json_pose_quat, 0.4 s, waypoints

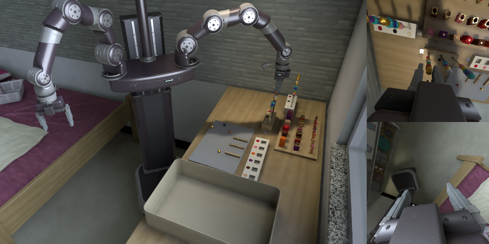R 308 -445 301, 0 0 -100, 0 -100 0, 94. L 185 671 203, 0 2 -100, 77 -64 -1, 25. Base. Camera 1321 -139 951, -79 18 -59, 26 97 -4
{"right": {"position": [0.308, -0.445, 0.301], "rotation": [0.000, 1.000, 0.000, -0.001], "gripper": 0.094}, "left": {"position": [0.185, 0.671, 0.203], "rotation": [0.009, -0.905, -0.425, -0.006], "gripper": 0.025}, "base": [0.000, 0.000, 0.000]}

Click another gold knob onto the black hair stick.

{"right": {"position": [0.309, -0.445, 0.301]}, "left": {"position": [0.161, 0.628, 0.204]}}
